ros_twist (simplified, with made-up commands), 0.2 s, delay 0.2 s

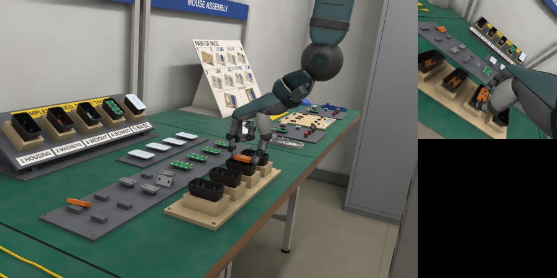R 134 -446 66, 10 -2 -99, -1 -100 2, 18, tips 15 24 125, 15 70 126, 7 44 64. Base. Camera 842 -167 310, -86 -44 -28, -48 88 8

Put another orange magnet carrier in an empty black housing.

twist: {linear: {x: 0.000, y: 0.000, z: 0.000}, angular: {x: 0.00, y: 0.00, z: 0.00}}
gripper: {position: 0.028}
thumb: {thumb_x: 0.000, thumb_y: -0.011, thumb_z: 0.000}
index: {index_x: -0.002, index_y: 0.011, index_z: 0.000}
middle: {middle_x: 0.000, middle_y: -0.002, middle_z: 0.025}
cmd_vel: {linear: {x: 0.000, y: 0.000}, angular: {z: 0.00}}
